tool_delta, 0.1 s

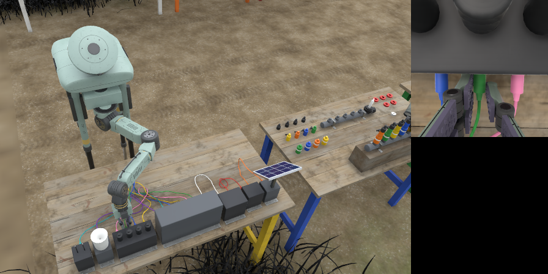R -279 1517 872, 9 98 -19, -90 0 -43, 15. Base. Camera 2399, 5 71 71, 100 -7 0

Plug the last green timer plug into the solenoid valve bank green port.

R499499500500499500511 B500500500
